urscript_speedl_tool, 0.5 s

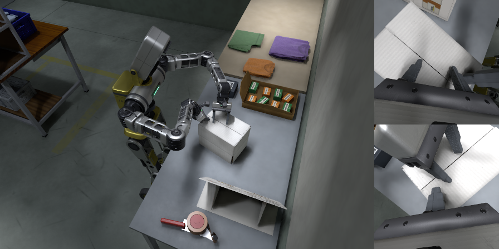R 74 1202 1019, 55 81 20, 35 0 -94, 0. L 150 1202 995, -8 88 -47, -98 1 20, 70. Base. Camera 1411, -3 77 63, 100 4 0

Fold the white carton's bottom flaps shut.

speedl(in_tool([-0.025, 0.089, -0.121, 0.00, -0.13, 0.09]), a=5) # right
rq_move(220) # right
speedl(in_tool([-0.002, 0.000, 0.004, 0.00, 0.00, 0.00]), a=5) # left
rq_move(93) # left
set_base([0.000, 0.000, 0.000])
